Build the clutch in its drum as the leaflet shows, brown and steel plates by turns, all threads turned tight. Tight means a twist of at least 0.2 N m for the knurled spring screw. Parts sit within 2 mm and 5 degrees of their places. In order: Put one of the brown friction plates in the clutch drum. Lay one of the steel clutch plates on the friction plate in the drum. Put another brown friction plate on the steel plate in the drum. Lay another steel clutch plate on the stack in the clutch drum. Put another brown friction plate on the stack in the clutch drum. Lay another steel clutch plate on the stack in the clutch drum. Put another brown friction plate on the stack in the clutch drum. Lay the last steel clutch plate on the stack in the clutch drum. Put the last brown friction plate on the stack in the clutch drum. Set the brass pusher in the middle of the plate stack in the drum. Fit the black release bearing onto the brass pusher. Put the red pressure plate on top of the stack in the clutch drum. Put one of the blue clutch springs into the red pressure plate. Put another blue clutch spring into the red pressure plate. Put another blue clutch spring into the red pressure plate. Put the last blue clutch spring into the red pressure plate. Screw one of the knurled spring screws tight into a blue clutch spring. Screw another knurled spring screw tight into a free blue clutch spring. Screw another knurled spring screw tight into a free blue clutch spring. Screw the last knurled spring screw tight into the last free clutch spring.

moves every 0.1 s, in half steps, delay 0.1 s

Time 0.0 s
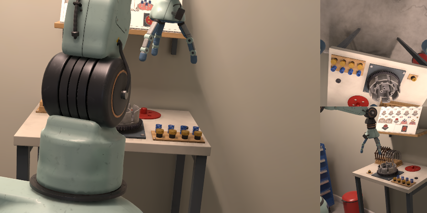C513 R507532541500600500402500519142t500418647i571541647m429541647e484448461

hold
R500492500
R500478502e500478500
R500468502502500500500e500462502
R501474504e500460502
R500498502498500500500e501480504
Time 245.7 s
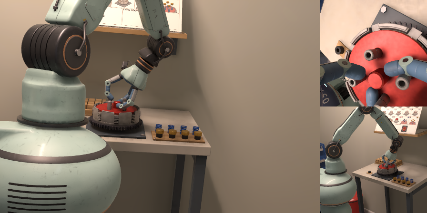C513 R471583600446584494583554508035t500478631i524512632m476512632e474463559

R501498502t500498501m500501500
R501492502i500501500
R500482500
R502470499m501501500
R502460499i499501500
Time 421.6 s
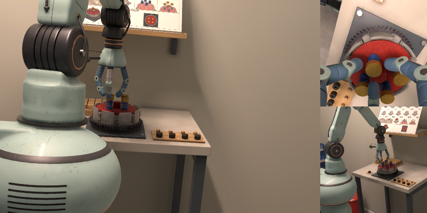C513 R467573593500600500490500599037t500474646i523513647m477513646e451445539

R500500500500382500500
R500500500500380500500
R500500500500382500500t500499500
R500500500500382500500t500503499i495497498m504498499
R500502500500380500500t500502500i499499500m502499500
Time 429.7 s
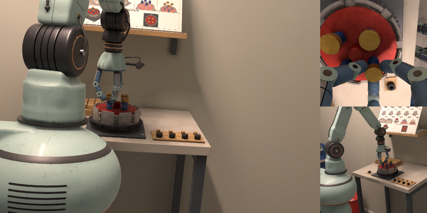C513 R467576593500600499448499414022t500481647i517509647m484510647e452446542

R500500500500598500500i490496495m510494495
R500498500500614500500t500507497m510493495
R500498500500616500500t500508496i488495494m511492494
R500500500499618498500t500509496i487495493m512491493
R500500500499620498500t500510496i486494493m513491493
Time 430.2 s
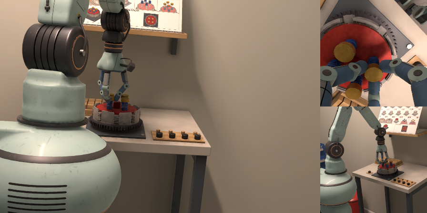C513 R467576593500600500402500482021t500482646i516508646m485509646e452446542

R500498500500620500500
R500498500500618500500
R500500500500618500500i486495493
R500500500500618500500
R499498498500620500500
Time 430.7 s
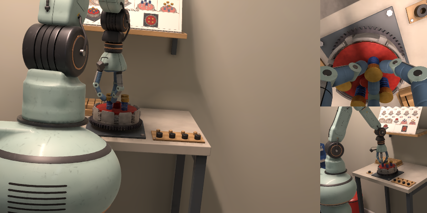C513 R467577593500600499432500573020t500482646i516508646m485509646e452446542

R499498498500620500500
R500500500500618500500
R500500500500618500500
R500498500500618500500
R500500500500618500500
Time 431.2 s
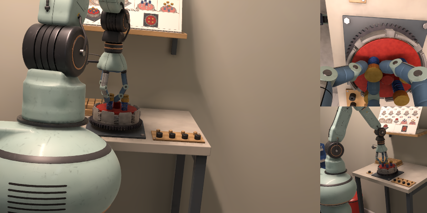C513 R467577593500600500545500589020t500482646i516509646m485509646e452446542

R500500500500618500500
R500498500500618500500
R500500500500618500500
R500500500499618498500
R500498500499620498500
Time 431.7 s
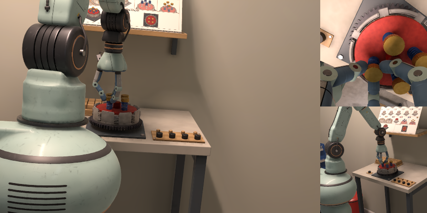C513 R467577593500600500599500511020t500482646i516509646m485509646e452446542

R500500500500618500500
R500500500502618499500
R500500500500620500500
R500500500500618500500t500508496i488496495m511492494
R500500500499608498500t500509496i487496494m512491493
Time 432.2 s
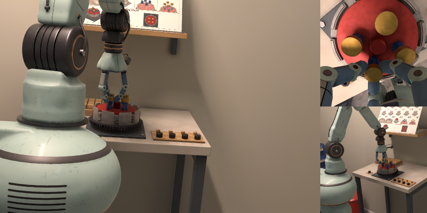C513 R467577593500600500553500415020t500482646i516509646m485509646e452446542

R500500500499568498500t500510496i486495494m513491493
R500500500500526500500
Rt500508496i488496495m511492494
Rt500506497i490497496m509493495
R500498500t500505498i493498497m507495497
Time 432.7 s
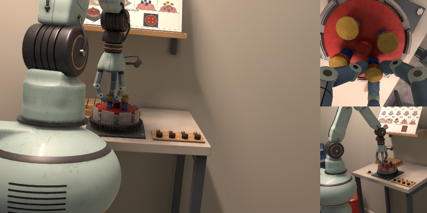C513 R467577593500600499493499400020t500482646i516509646m485509646e452446542

R500490500500492500500t500502499i497499499m502498499
R500484500500478500500t500499500i501501500m499501500
R500480500500440500500t500497500i503501500m498502500
R500482500500402500500t500494500i506502500m495504500
R500490500500386500500t500493500i507503500m493504500
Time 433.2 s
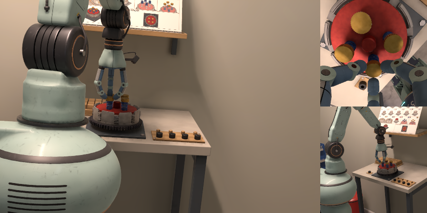C513 R467574593500600499524499403025t500479646i518511646m482510647e452445540

R501498502500382500500t500495500i505503500m495503500
R501500502500380500500
R500500500501380502500
R500500500501382502500
R500500500500382500500
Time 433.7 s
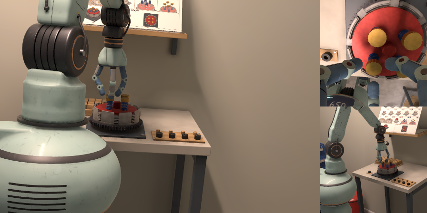C513 R467573593500600500598500479038t500473646i523514647m477514647e451445539

R500500500500380500500
R500500500500380500500
R500500500500382500500
R500500500500380500500
R500500500500384500500
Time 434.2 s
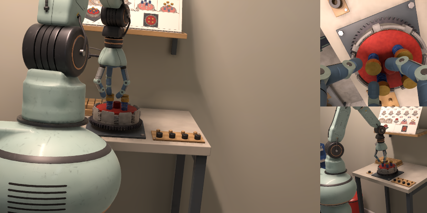C513 R467573593500600500562500578038t500473646i524514647m477514647e451445539

R500502500500380500500
R500502500500380500500
R500500500500382500500
R500500500500382500500
R500500500500382500500
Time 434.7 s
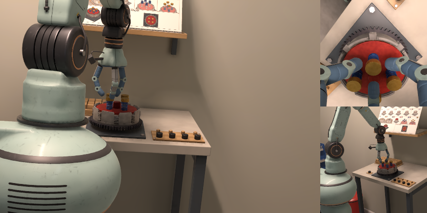C513 R467573593500600500457500590038t500473646i524514647m477514647e451445539

R500500500499382498500
R500500500499382498500i499499500m502499499
R500500500500382500500t500504499i495497498m506496498
R500500500500382500500t500501500i499500500m501499500
R500504500500380500500t500504499i495497498m505497498
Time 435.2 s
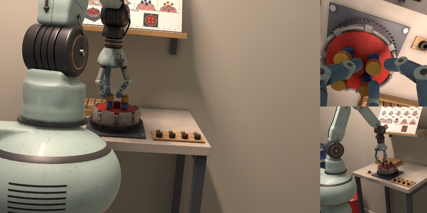C513 R467573593500600500401500514035t500474646i522513646m479512646e451445539

R500510500500382500500t500499501i501501501m499501501
R500514500500380500500t500500501i501500501m498501501
R500514500500390500500
R500508500500430500500
hold
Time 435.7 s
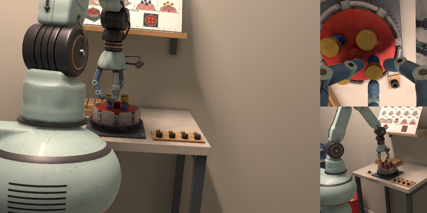C513 R467576593500600500448500415034t500475647i521512647m479512647e452446541

R499500498500496500500
hold
R500500500t500506500i495497500m506497500
Ri491495500m509495500
Rt500506500i495498500m505497500
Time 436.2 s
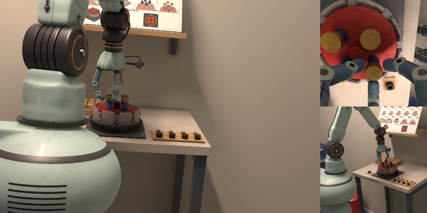C513 R467576593500600500452500412028t500478647i520511647m481511647e452446541

Rt500506500i495497500m505497500
Rt500505498i494496497m507496497
Rt500512494i484491491m516491491
Rt500518489i476486484m524486484
Rt500519489i476486484m525486483
R500500500500504500500
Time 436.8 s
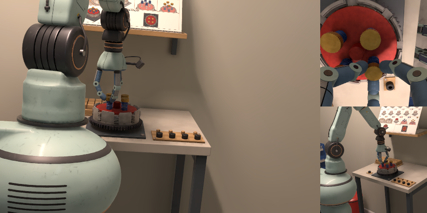C513 R467576593500600500452500412020t500482646i515509647m485509647e452446542

R500498500500530500500
R500498500500558500500
R500498500500586500500m523486484
R500498500500606500500
R500498500500614500500
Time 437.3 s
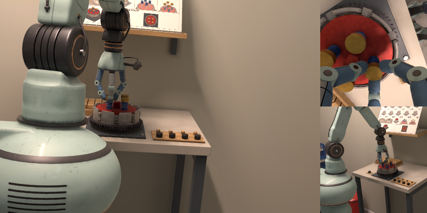C513 R467576593500600500422500438019t500482646i516508646m486509646e452446542

R500498500500616500500
R500498500500618500500i475489484
R500498500500616500500
R500498500499616498500
R500498500499614498500m522485485
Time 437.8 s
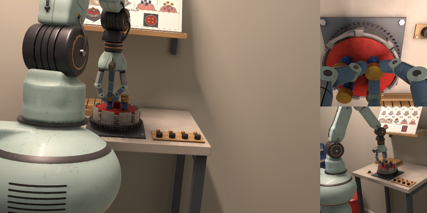C513 R467576593500600500409500541019t500482646i516508646m486509646e452446542

R500498500500612500500
R500498500500608500500
R500498500500600500500
R500498500500586500500
R500498500500576500500
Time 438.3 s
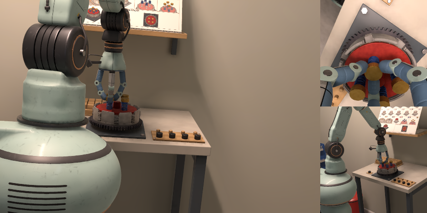C513 R467576593500600499486501599019t500482646i516508646m485509646e452446542

R500498500500570500500
R500498500502566499500
R500498500502562499500
R500498500500558500500
R500498500498554501500
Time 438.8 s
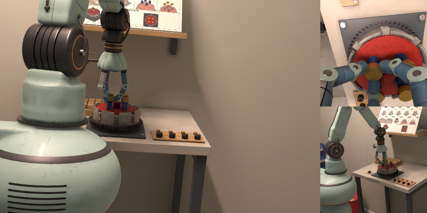C513 R467576593500600500554500584019t500482646i516508646m485509646e452446542

R500498500500548500500
R500498500500544500500
R498498501500542500500i475490485m522484485
R498498501500542500500
R500498500500542500500
